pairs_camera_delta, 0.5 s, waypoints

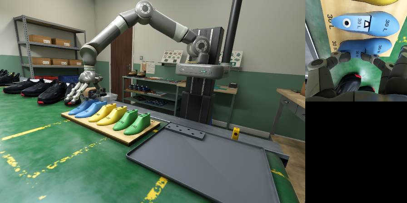R -384 -13 877, -8 97 23, -53 15 -84, 27, tips 0 -26 155, 30 124 158, 0 23 160, -30 124 158. Base. Camera 317, 7 -96 -26

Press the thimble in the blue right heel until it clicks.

position x=-2 y=+4 z=-3 rotation rx=-1.1 ry=-0.5 rz=+0.2 grip=+20 thumb thumb_x=+0 thumb_y=-14 thumb_z=+10 index index_x=+0 index_y=+1 index_z=-1 middle middle_x=+0 middle_y=+14 middle_z=+4 ring ring_x=+0 ring_y=+0 ring_z=+0 | base forward=+0 left=+0 turn_left=+0.0
